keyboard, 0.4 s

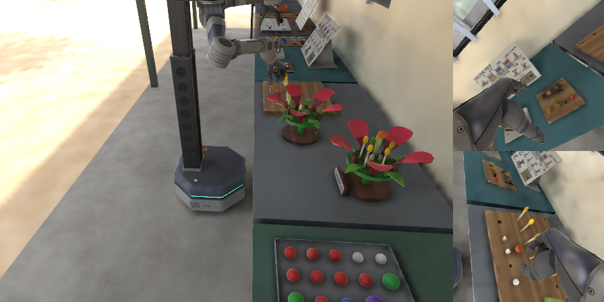R 240 576 1422, -1 100 1, 76 0 64, 14, tips 16 26 124, 15 67 125, 7 44 74, -10 40 66, -21 39 60. L 267 407 1947, -1 100 0, -100 -1 8, 96, tips 15 12 123, 21 -106 124, 4 -106 125, -13 -107 122, -28 -104 102. Base. Camera 1519, -1 58 81, 100 2 0

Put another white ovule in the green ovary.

R> a7 f53 w35 x1
